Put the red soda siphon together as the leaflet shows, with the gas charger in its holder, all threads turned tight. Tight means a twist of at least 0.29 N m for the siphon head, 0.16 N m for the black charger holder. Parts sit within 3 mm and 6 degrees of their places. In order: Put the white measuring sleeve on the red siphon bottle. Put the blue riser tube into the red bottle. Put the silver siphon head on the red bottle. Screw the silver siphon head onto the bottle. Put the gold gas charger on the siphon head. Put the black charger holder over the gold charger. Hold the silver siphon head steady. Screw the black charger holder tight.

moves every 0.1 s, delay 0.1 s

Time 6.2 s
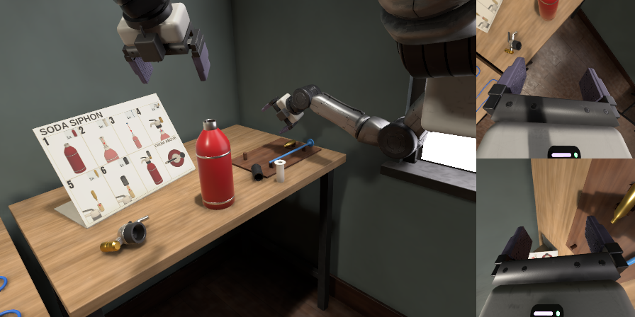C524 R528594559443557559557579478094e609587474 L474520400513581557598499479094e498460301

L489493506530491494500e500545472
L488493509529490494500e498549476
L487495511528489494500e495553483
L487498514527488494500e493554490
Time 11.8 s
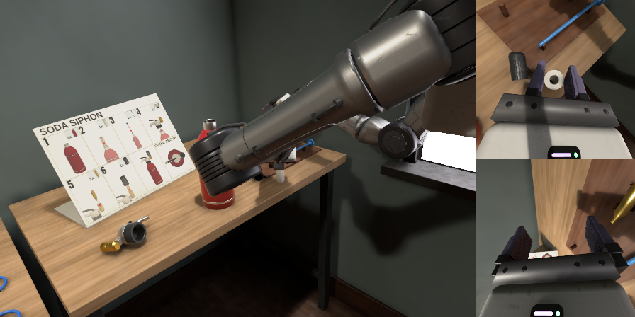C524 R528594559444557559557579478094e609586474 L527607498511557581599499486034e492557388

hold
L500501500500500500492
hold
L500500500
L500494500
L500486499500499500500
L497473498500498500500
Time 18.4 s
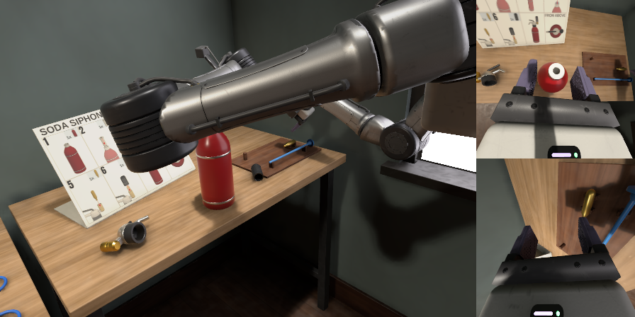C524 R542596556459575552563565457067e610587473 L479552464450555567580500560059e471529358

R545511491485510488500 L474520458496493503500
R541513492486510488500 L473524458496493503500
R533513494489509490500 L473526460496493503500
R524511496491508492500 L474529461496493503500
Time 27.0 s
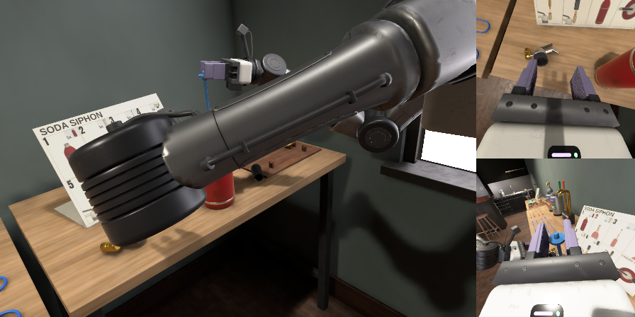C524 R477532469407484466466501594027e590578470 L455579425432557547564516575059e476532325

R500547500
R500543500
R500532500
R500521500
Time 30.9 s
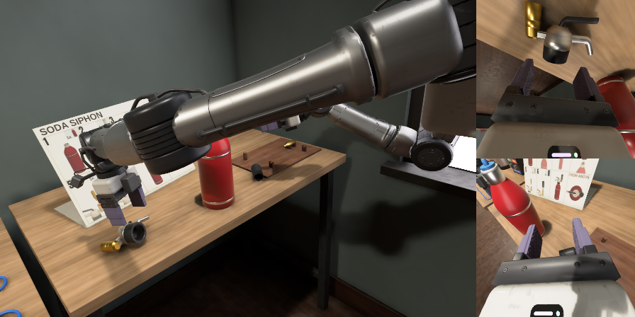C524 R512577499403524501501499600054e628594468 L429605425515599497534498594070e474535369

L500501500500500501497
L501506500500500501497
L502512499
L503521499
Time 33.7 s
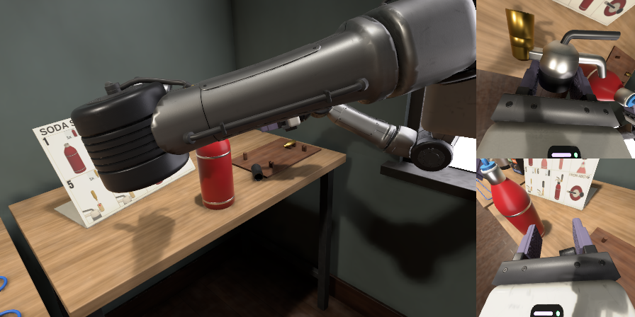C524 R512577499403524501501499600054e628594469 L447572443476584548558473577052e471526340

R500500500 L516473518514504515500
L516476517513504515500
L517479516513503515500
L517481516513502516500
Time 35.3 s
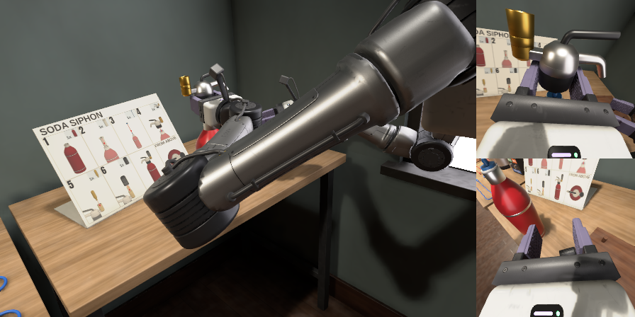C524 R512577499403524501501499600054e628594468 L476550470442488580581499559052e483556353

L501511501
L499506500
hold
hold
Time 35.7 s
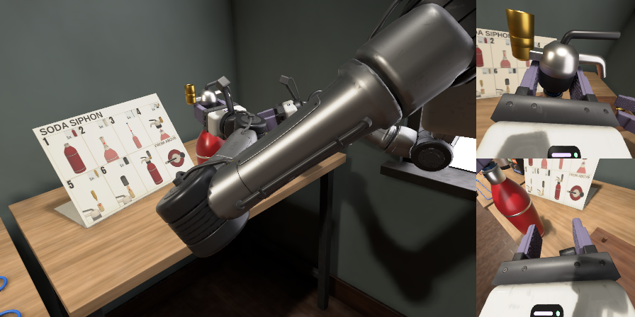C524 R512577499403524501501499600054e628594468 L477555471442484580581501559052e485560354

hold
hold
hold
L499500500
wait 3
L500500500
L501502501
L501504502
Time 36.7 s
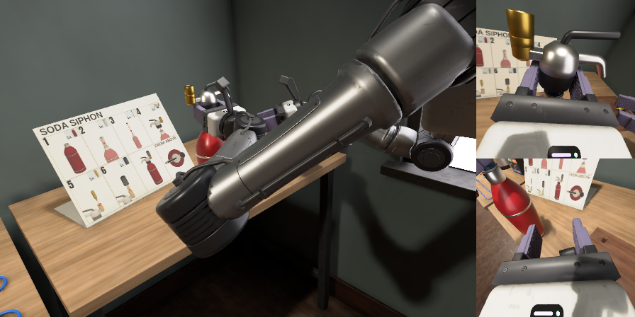C524 R512577499403524501501499600054e628594468 L476555471442484580581501559052e485560354

L501504502499500500500
L500504501
L499504500
L500505500
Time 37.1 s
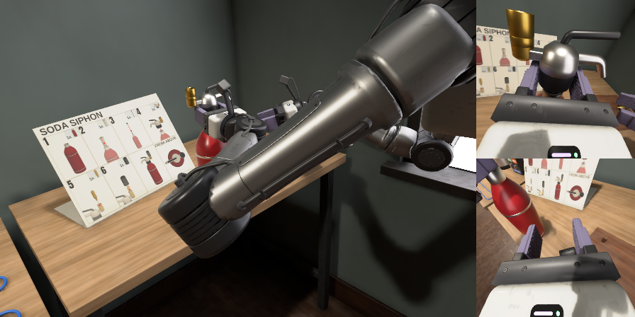C524 R512577499403524501501499600054e628594468 L477557471442485580581501559052e486560355

L500505500
L500505500
L500504500
L500504500
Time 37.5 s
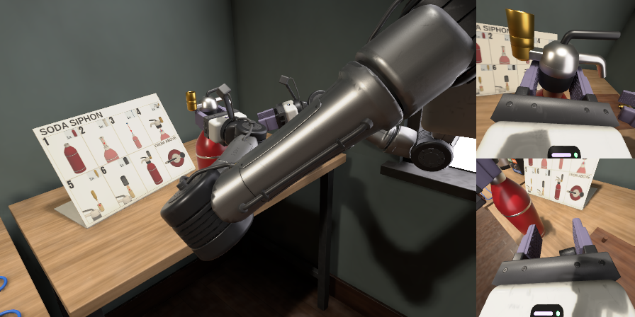C524 R512577499403524501501499600054e628594468 L477559471442485580581501559052e486561355

L500505500
L500505500
L500505500
L500504500
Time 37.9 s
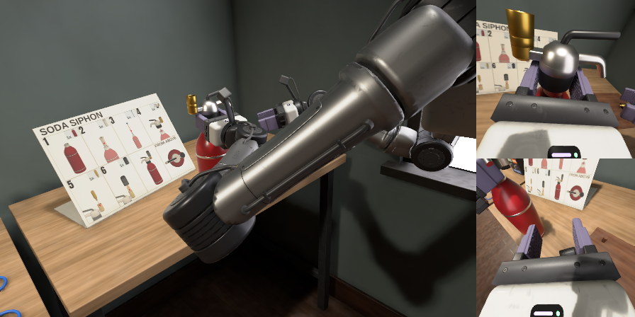C524 R512577499403524501501499600054e628594468 L477561471442485580581501559052e487562354

L500504500
L500504501
L500505501
L500503500
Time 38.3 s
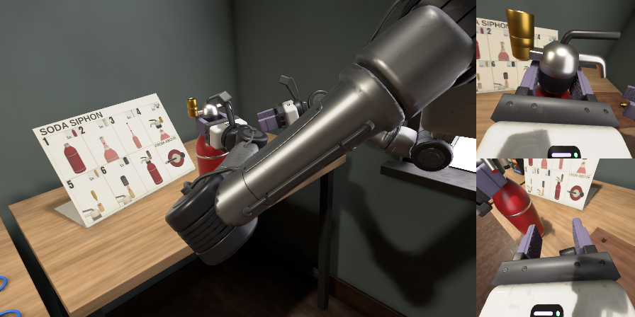C524 R512577499403524501501499600054e628594468 L477564471442485580581501559052e488563354

L499502499
hold
hold
L500500500500500500500
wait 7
L500500500500500500516
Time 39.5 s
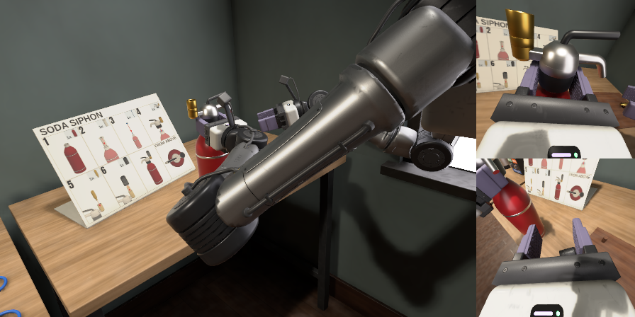C524 R512577499403524501501499600054e628594468 L477564471442485580581500559052e488564355

L500501499
L500502499500500501500
hold
hold
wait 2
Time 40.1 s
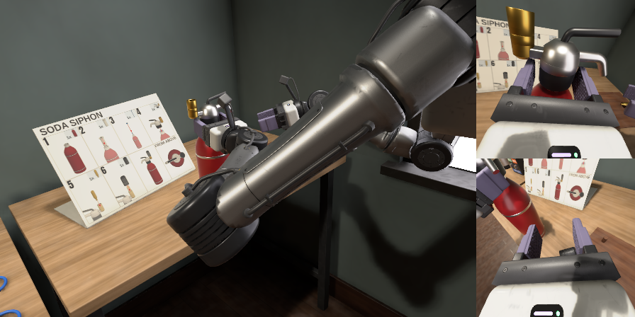C524 R512577499403524501501499600054e628594468 L477564471442484580581501559068e488564354

hold
L501500499
L503500496
L507502491
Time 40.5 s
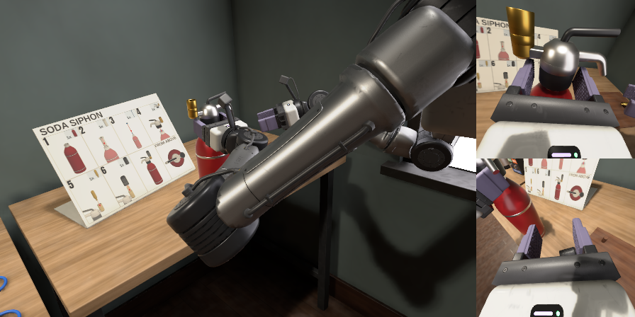C524 R512577499403524501501499600054e628594468 L477564471442484580581501559068e488564354

L513504482
L517504475500500499503
L516502475501500494500
L513499480503499488500
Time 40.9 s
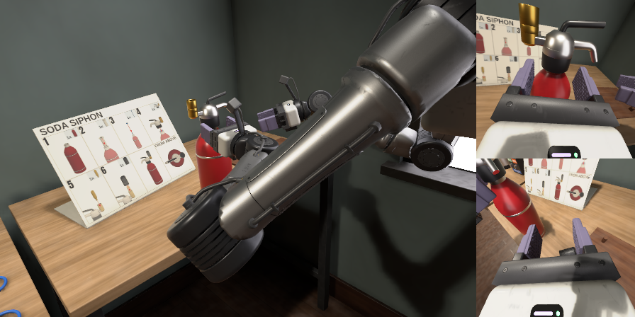C524 R512577499403524501501499600054e628594468 L483566462442485580581500559068e489565348

L506493490507498478500
L500489498509497468500
L498486502510496463500e500501508
L498485503511496462500e499500510
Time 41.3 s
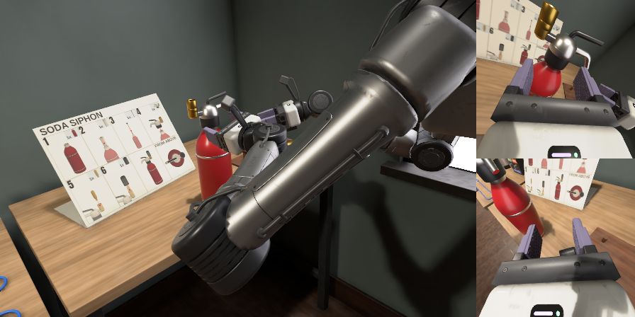C524 R512577499403524501501499600054e628594468 L485563459436500577571463559071e491567345

L498485503511496462500
L498486503510495462500
L499486502510493463500
L499486502510491463500
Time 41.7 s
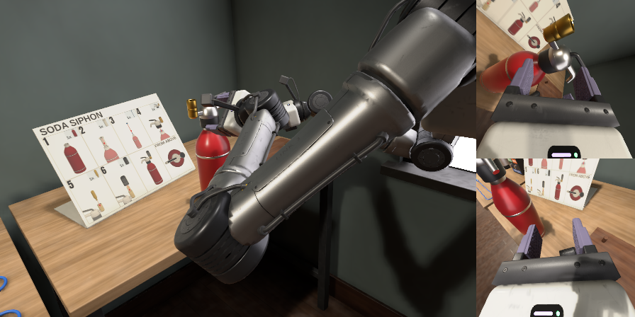C524 R512577499403524501501499600054e628594468 L484556460437524574533422553071e491567349

L499487503510489464500
L499487503509486465500
L498487502508484466500
L498487502508482467500
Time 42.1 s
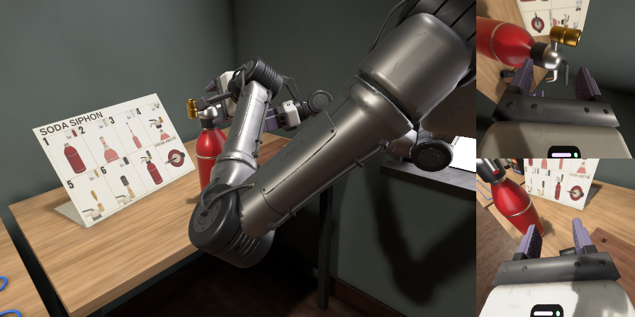C524 R512577499403524501501499600054e628594468 L484550461443545568477411540071e494570359

L498488502507480467500
L499488502506479467500
L499488503506478469500
L499488503505476471500
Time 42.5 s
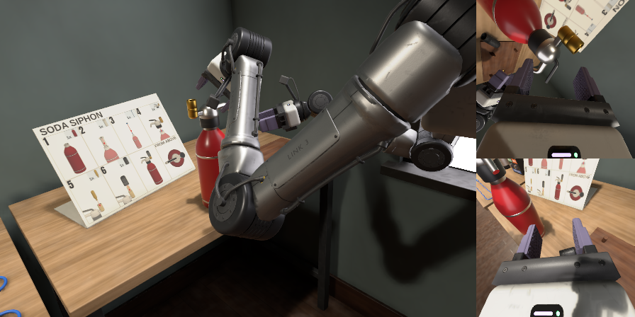C524 R512577499403524501501499600054e628594468 L483545461452565559428432515071e500573375

L499489502504474472500
L499489502503474473500e500484529
L499491503501475477500e468466504
L497492501500477481500e453457488
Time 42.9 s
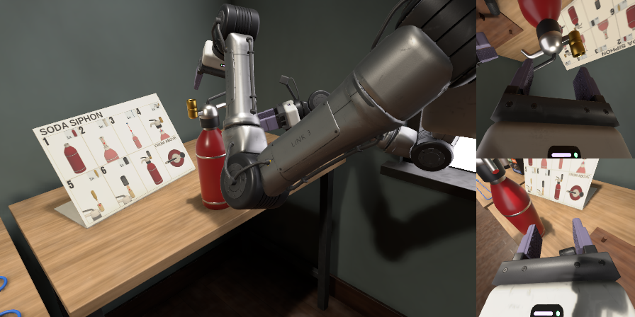C524 R512577499403524501501499600054e628594468 L483540463462580547407469479071e504569391

L496493499500477481500e458457487
L498494501500474480500e466456492
L499494503499470479500e473456497
L498494503497467479500e479458500
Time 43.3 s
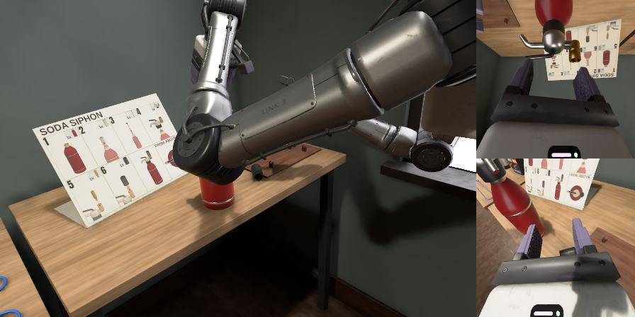C524 R512577499403524501501499600054e628594468 L482537463471590534417495444071e487551386

L497495503496466480500e485462503
L497497503496466482500e489467504
L498500504495465484500e493472506
L497504505493465486500e497477509
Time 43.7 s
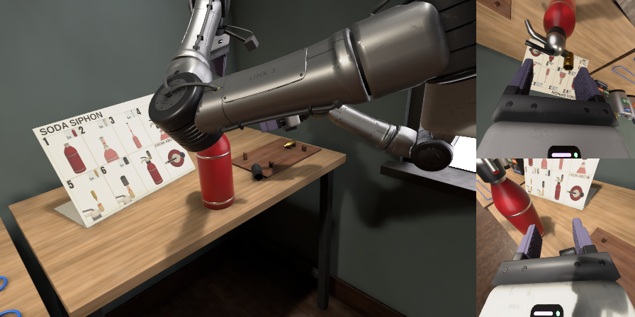C524 R512577499403524501501499600054e628594468 L481535465485597517457509410071e480534387

L495508507492466488500e500482511
L494517508492470490500e500485509
L495521508494477493500e500490505
L497513504497488497500
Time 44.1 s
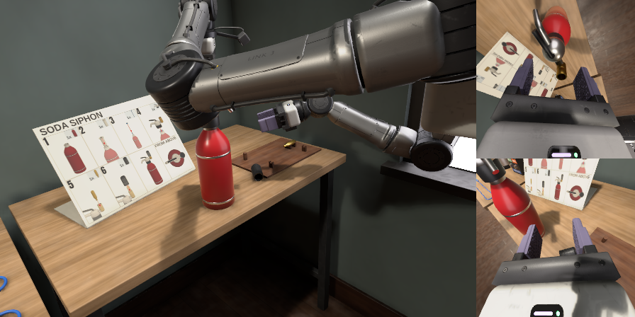C524 R512577499403524501501499600054e628594468 L479541468498600501505501400071e479526391

hold
L500500500
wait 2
L500507501e499499499
L500515502e497496496
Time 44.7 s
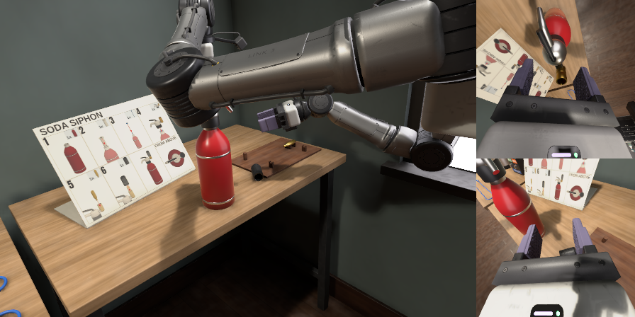C524 R512577499403524501501499600054e628594468 L478543468500600500511500401071e479525392

L501521502e496494495
L501525501e496495494
L500527500e496496493
L499524500
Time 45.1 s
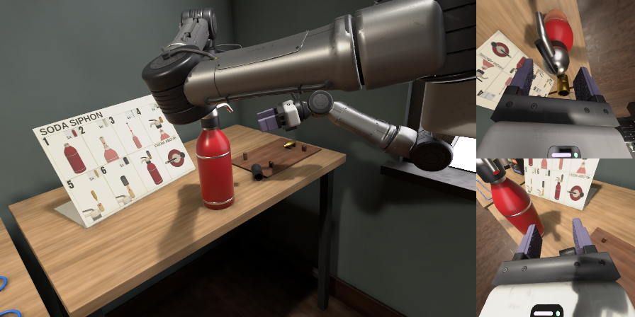C524 R512577499403524501501499600054e628594468 L478552469499600500511500401071e478523390

L500517500
L501510500500500499471
L500505500
hold
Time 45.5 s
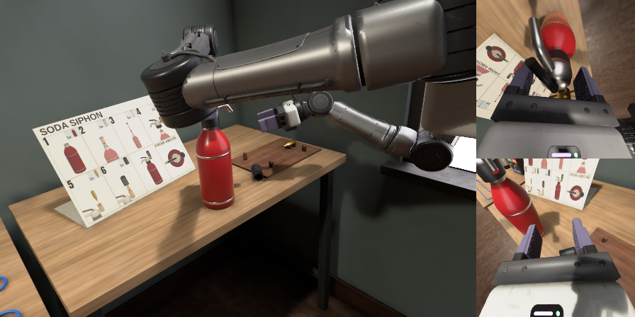C524 R512577499403524501501499600054e628594468 L478559469500600500511500401071e477524388

L500501500
hold
hold
hold
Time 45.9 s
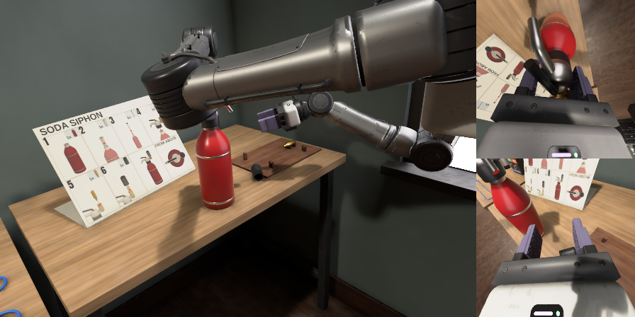C524 R512577499403524501501499600054e628594468 L478560469500600500511500401052e477525388

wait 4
L501500501
hold
hold
hold
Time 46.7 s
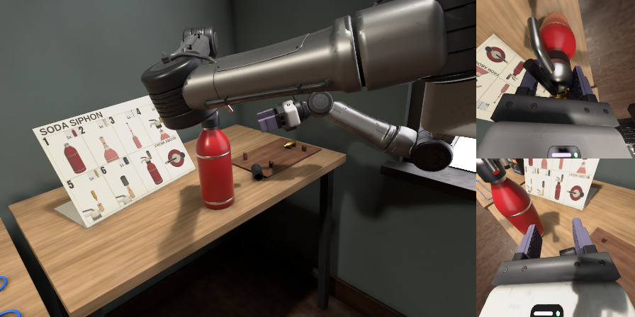C524 R512577499403524501501499600054e628594468 L478560469500600500511500401052e477525389

L500502501500508500500
L500503501500517500500
L501503500500528500500
L501503500501538500500
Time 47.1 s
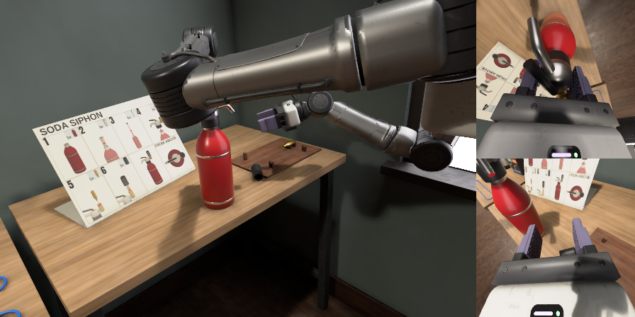C524 R512577499403524501501499600054e628594468 L478560469500600499494499400052e477525389

L501503500501546500500e498495498
L501503501500551500500
L501503501500553500500
L501503501500553500500
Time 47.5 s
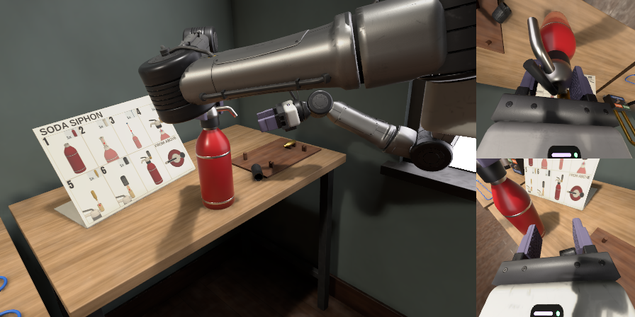C524 R512577499403524501501499600054e628594468 L478560469500600500430499428052e477522388

L500503500501553500500
L500503500501554500500e498495498
L501503500500553500500
L501503500500553500500
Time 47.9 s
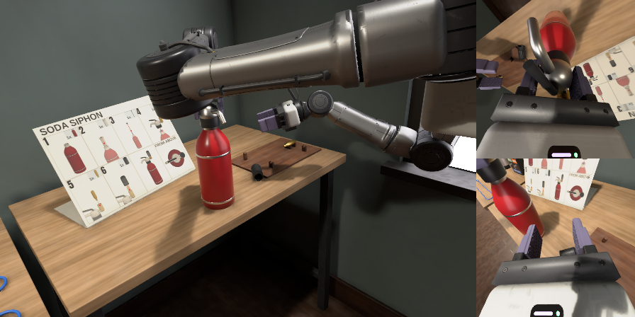C524 R512577499403524501501499600054e628594468 L478560469500600500400500500052e476521388

L501503500500553500500
L501503500500553500500
L501503500500554500500e499495500
L501503500500554500500
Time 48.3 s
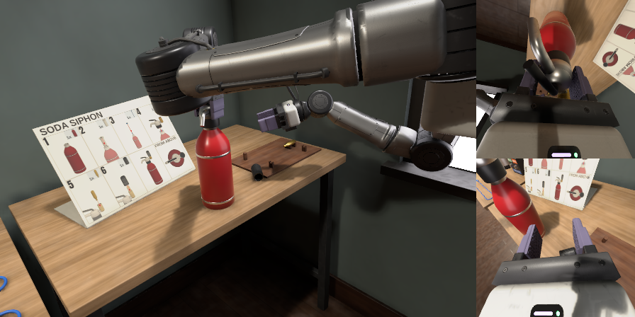C524 R512577499403524501501499600054e628594468 L478560469500600500430500572052e476519388

L500503500500553500500
L501503500500553500500
L501503500500553500500
L501503500500553500500e499494500
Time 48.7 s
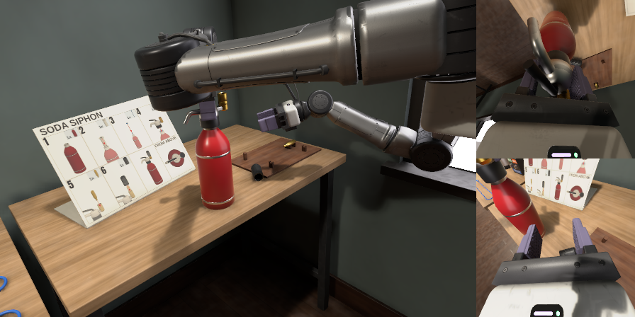C524 R512577499403524501501499600054e628594468 L478560469500600500503500600052e476518388

L501503500500554500500
L501503500500554500500
L501503500500553500500
L501503500500552500500
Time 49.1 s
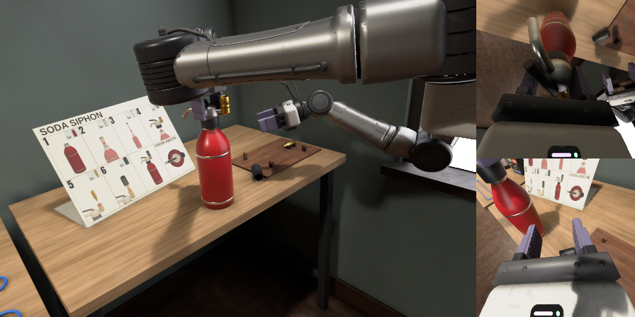C524 R512577499403524501501499600054e628594468 L478560469500600500574500567052e476516388

L501503500500545500500
L501503500500535500518
L501503500500522500500
L501503500500511500500e500497501
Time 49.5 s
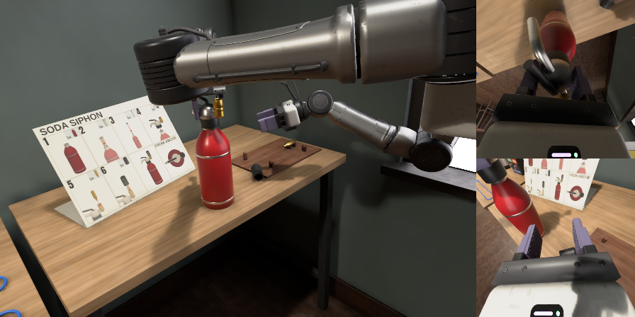C524 R512577499403524501501499600054e628594468 L478560469500600499599500514052e476516388

hold
hold
hold
hold
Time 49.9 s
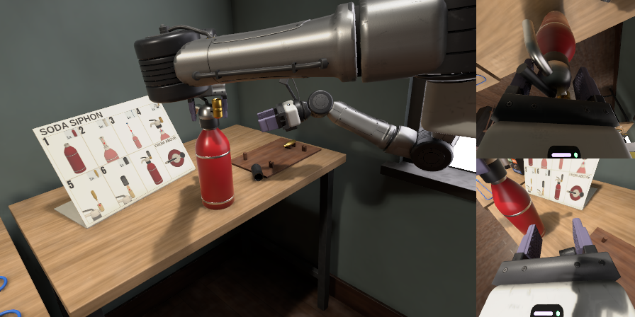C524 R512577499403524501501499600054e628594468 L478561469500600499600500508070e476515388

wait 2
L500493500
L500485500
L499472500501500500500
L499464500501498500500
